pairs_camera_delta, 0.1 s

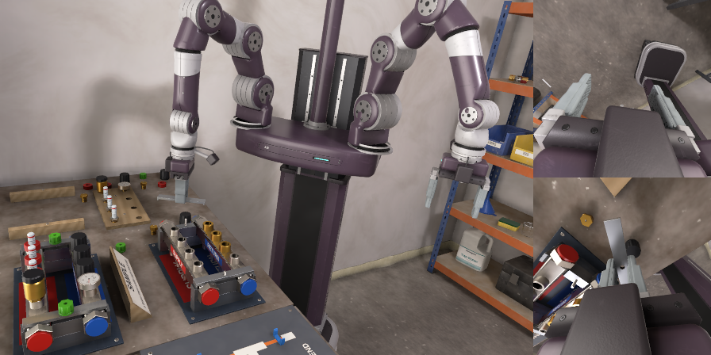R -245 56 1171, -11 93 36, 2 -36 93, 19. L 442 69 972, -10 93 36, -93 -22 30, 94. Base. Camera 600, 10 -93 -36

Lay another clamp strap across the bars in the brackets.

R: position x=+19 y=+5 z=-54 rotation rx=+2.2 ry=-12.0 rz=-4.0 grip=-19 | L: position x=+1 y=+0 z=+0 rotation rx=+0.1 ry=+0.0 rz=+0.1 | base forward=+0 left=+0 turn_left=+0.0
